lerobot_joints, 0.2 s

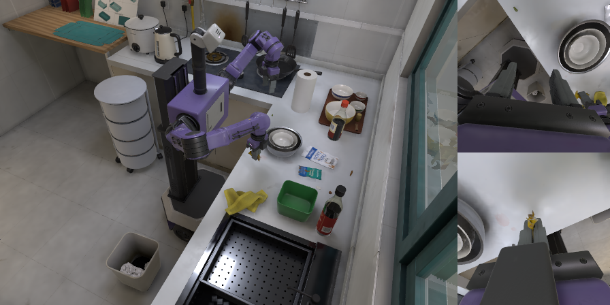R joints 132 40 63 121 91 92 -118, 396 -112 870, 0 0 -100, -34 -94 0, 6. L joints 152 56 73 117 6 -134 -22, 329 200 1052, 1 0 -100, 71 -70 0, 60. Torso joints 574. Base. Camera 688 -1099 1899, -29 65 -70, 91 42 2
{"right_j1.pos": 132.3, "right_j2.pos": 39.9, "right_j3.pos": 62.8, "right_j4.pos": 120.6, "right_j5.pos": 91.1, "right_j6.pos": 92.0, "right_j7.pos": -118.1, "right_grip.pos": 7, "left_j1.pos": 151.5, "left_j2.pos": 56.3, "left_j3.pos": 73.4, "left_j4.pos": 117.3, "left_j5.pos": 5.8, "left_j6.pos": -134.3, "left_j7.pos": -22.1, "left_grip.pos": 63, "t1.pos": 573.5, "forward.pos": 0.0, "left.pos": 0.0, "turn_left.pos": 0.0}

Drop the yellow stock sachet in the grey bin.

{"right_j1.pos": 132.1, "right_j2.pos": 40.7, "right_j3.pos": 65.2, "right_j4.pos": 118.6, "right_j5.pos": 94.4, "right_j6.pos": 92.3, "right_j7.pos": -117.7, "right_grip.pos": 8, "left_j1.pos": 151.5, "left_j2.pos": 56.3, "left_j3.pos": 73.4, "left_j4.pos": 117.4, "left_j5.pos": 5.7, "left_j6.pos": -134.3, "left_j7.pos": -22.1, "left_grip.pos": 63, "t1.pos": 573.6, "forward.pos": 0.1, "left.pos": 0.0, "turn_left.pos": 0.0}
